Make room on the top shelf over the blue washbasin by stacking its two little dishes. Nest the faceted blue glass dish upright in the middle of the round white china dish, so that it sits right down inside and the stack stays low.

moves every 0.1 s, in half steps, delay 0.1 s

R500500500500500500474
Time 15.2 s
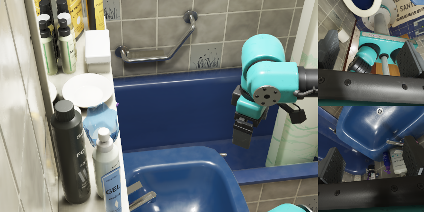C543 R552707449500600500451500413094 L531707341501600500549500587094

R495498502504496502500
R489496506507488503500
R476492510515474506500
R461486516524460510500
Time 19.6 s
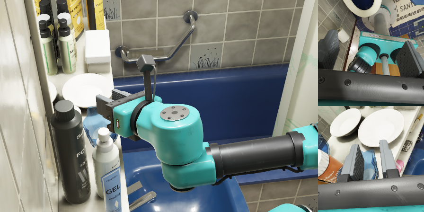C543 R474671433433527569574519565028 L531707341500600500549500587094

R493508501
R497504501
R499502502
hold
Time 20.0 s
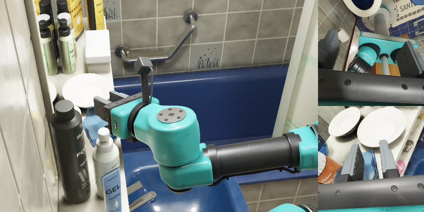C543 R473673434433527569574519565028 L531706341501600500549500587094

R500502500500500500472
hold
hold
hold
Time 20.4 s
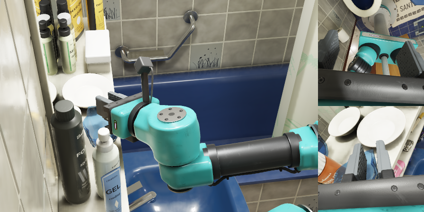C543 R473673434433528569574519565015 L531707341501600500549500587094

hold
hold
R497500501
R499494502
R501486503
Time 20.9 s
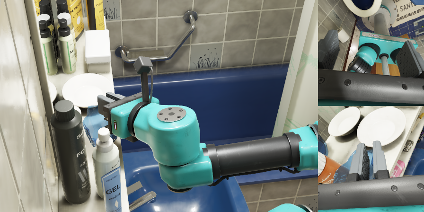C543 R473673434433528569574519565010 L531707341501600500549500587094

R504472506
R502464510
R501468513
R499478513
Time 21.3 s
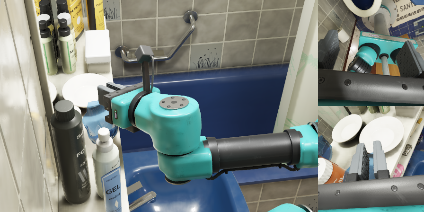C543 R473667436433527569574519565011 L531707341501600500549500587094

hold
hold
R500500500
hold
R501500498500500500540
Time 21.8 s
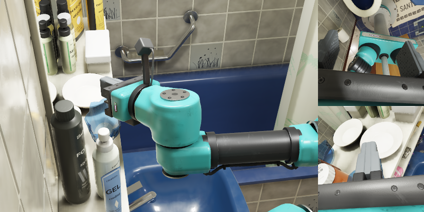C543 R473665437433527569574519565000 L531707341501600500549500587094

R506498490500500500540
R516492478503498499540
R530484458505498498540
R542480442505496498540
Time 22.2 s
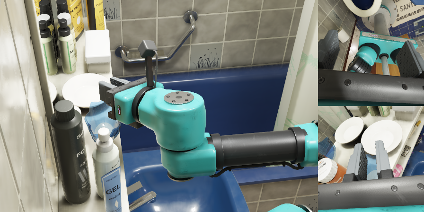C543 R477663432432526569573517566026 L531707341501600500549500587094

R545478434507496499540
R546478437507496499533
R534484449505496498500
R524488469
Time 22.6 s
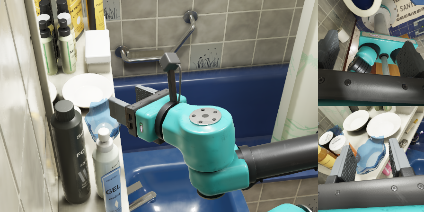C543 R486658418430524568571513569062 L531706341501600500549500587094

R511496485501500498500
hold
hold
hold
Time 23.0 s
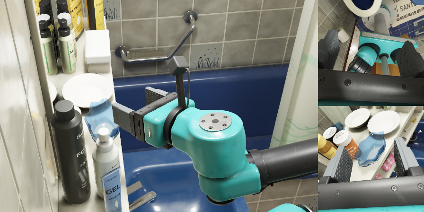C543 R488658416431524568571512569068 L531707341501600500549500587094

R495504507498500499460
R490508518497502501500
R486516533497504503500
R482522544495506502500
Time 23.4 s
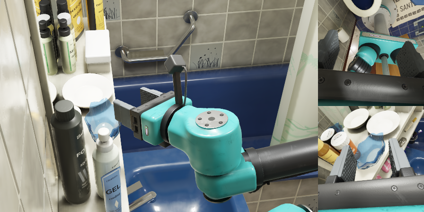C543 R486659419431524568572514568049 L531707341501600500549500587094

R478526552493506501500
R476530553492506503500
R474530546
R472528536497502501500
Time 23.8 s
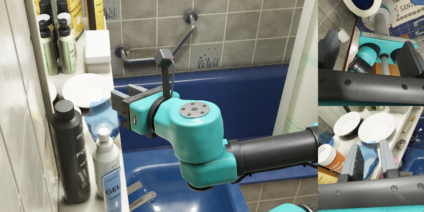C543 R481665430434527570575518564028 L531707341500600500549500587094

R474524526
R476524520
R481520514
R485518509
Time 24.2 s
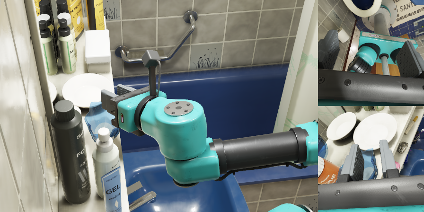C543 R476671436434527570575519563028 L531707341501600500549500587094

R493512506
R495508502
hold
hold
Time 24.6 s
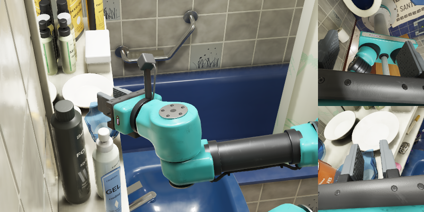C543 R474673437434527570575519563028 L531707341501600500549500587094

hold
R499502502500502500472
hold
hold
hold
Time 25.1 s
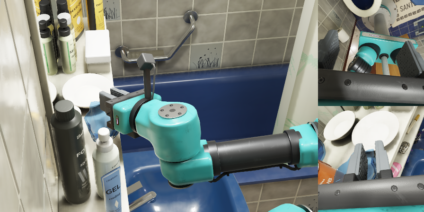C543 R474673437434528570575519563012 L531706341501600500549500587094

hold
hold
R500498500
R500492500
R503480503
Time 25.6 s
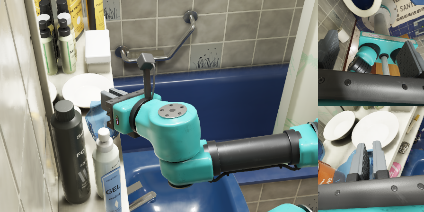C543 R474672437435528570576519563010 L531707341501600500549500587094

R502468510
R501466513
R497474512
R499482508
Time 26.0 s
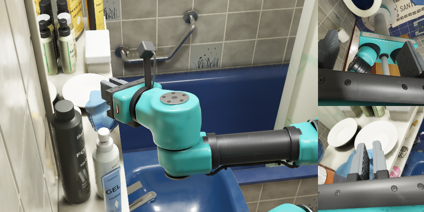C543 R474667439435528570576519563010 L531707341501600500549500587094

R500492504
hold
hold
hold
R494500508500496500500
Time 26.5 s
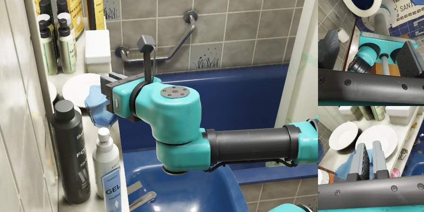C543 R474665440435527571576519563010 L531707341501600500549500587094

R487498521500494500500
R480500537500492500500
R471500549502488501500
R467500560502486501500
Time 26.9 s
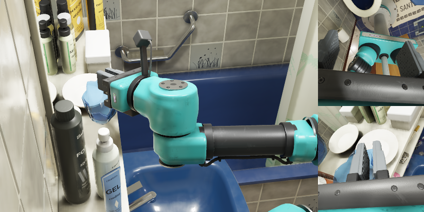C543 R472665444432527568573519566010 L531706341501600500549500587094

R467502560502486501500
R472506551501488503500
R476510542499492502500
R482514532
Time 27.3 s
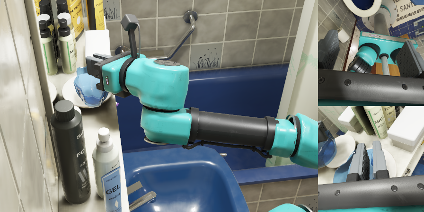C543 R465666457425526561566519573010 L531707341500600500549500587094

R488518523
R494516515
R495516507
R498510504
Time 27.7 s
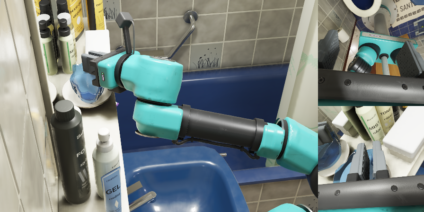C543 R462669462424526560565519574010 L531707341501600500549500587094

R501506503
hold
hold
hold
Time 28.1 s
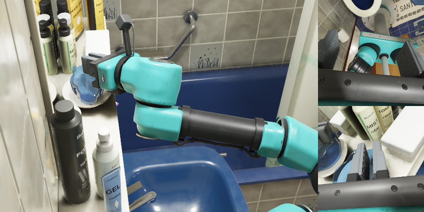C543 R462671463424526560565519574010 L531707341501600500549500587094

R498504499503500499511
hold
hold
hold
R500500500
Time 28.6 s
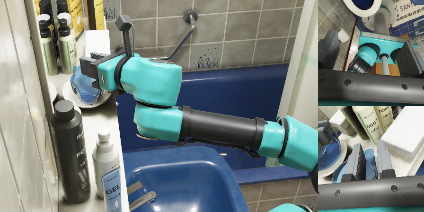C543 R462671463424526560565519574021 L531706341501600500549500587094

R503494499
R513484495500500500500
R526472489
R542466487500500500540
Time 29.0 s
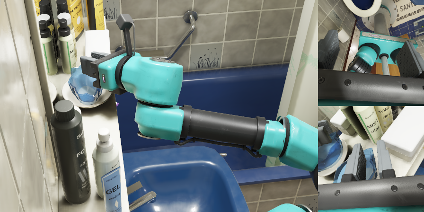C543 R463669462424526560565518574021 L531707341501600500549500587094

R556468484500500500540
R575470486500500500540
R582476491500500500540
R572480498500498500540
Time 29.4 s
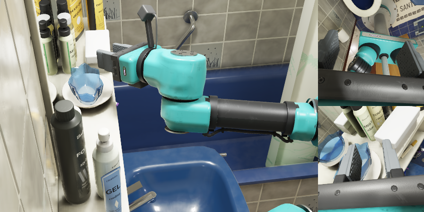C543 R475662459425526560565518574040 L531707341501600500549500587094

R552488500498498499540
R532494500499500497536
hold
R502500501500500500500
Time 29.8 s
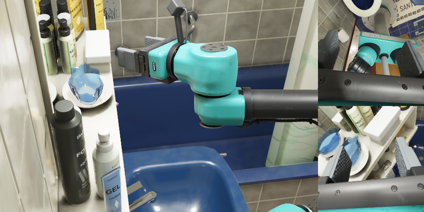C543 R488659459424526560565518574076 L531707341501600500549500587094

hold
hold
hold
hold
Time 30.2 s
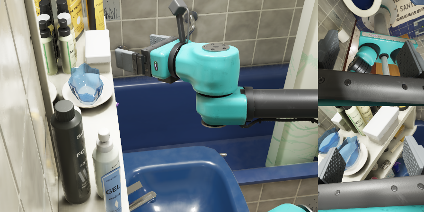C543 R488659459424526560565518574094 L531707341501600500549500587094

hold
hold
hold
hold
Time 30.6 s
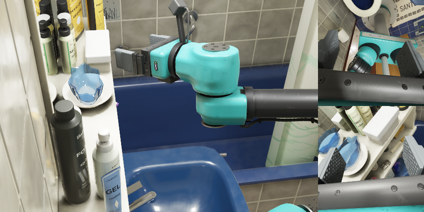C543 R488659459424526560565518574094 L531707341501600500549500587094

hold
hold
hold
hold
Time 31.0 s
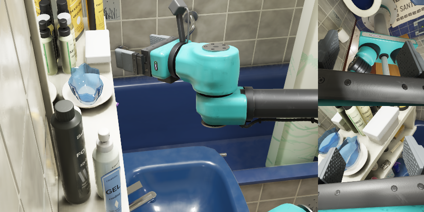C543 R488659459424526560565518574094 L531707341501600500549500587094

done
